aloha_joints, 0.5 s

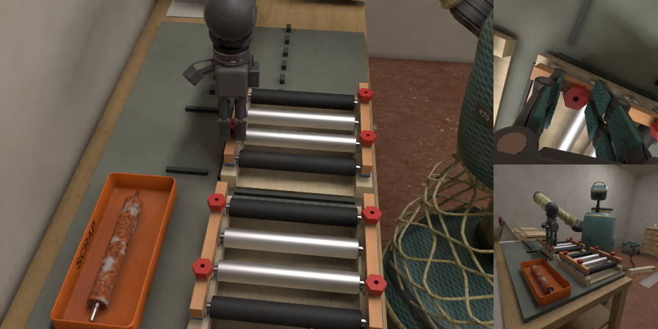R joints 129 33 57 104 -61 -75 -103, 717 -103 129, 1 0 -100, -33 -94 0, 38. Torso joints 433. Base. Camera 977 692 814, -25 -68 -69, -94 34 0
[2.245, 0.579, 0.997, 1.813, -1.066, -1.304, -1.796, 0.34, 0.433, 0.000, 0.000, 0.000]

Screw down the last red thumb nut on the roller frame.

[2.202, 0.603, 1.056, 1.814, -1.102, -1.341, -2.213, 0.21, 0.432, 0.000, 0.000, 0.000]
